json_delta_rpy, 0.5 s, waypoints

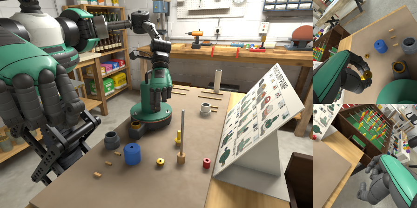R 536 -359 1125, 0 1 -100, 100 7 0, 14, tips 18 26 107, 17 68 108, 7 43 74, -10 41 66, -22 39 60. L 508 40 965, 0 0 -100, -35 94 0, 15, tips 15 -31 124, 23 -62 126, 6 -59 124, -10 -43 56, -22 -41 51. Base. Camera 753 -484 1254, -38 82 -43, 91 41 -3

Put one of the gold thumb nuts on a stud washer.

{"right": {"position": {"x": -0.7, "y": -0.2, "z": -0.1}, "thumb": {"thumb_x": 0.0, "thumb_y": 0.1, "thumb_z": 0.0}, "index": {"index_x": 0.2, "index_y": -0.2, "index_z": 0.0}, "middle": {"middle_x": 0.0, "middle_y": 0.0, "middle_z": -0.8}, "ring": {"ring_x": -0.1, "ring_y": -0.2, "ring_z": -0.4}, "little": {"little_x": 0.2, "little_y": -0.1, "little_z": 0.0}}, "left": {"position": {"x": 8.4, "y": 92.4, "z": -17.3}, "rotation": {"roll": 0.0, "pitch": 0.1, "yaw": -23.5}, "grip": 0.00, "thumb": {"thumb_x": 2.8, "thumb_y": -23.5, "thumb_z": -8.9}, "index": {"index_x": -2.0, "index_y": 14.6, "index_z": -5.0}, "middle": {"middle_x": -0.4, "middle_y": 8.9, "middle_z": -4.1}, "ring": {"ring_x": 0.1, "ring_y": 0.4, "ring_z": 0.0}, "little": {"little_x": 0.5, "little_y": 0.3, "little_z": 0.3}}, "base": {"forward": 0.2, "left": 0.1, "turn_left": 0.0}}
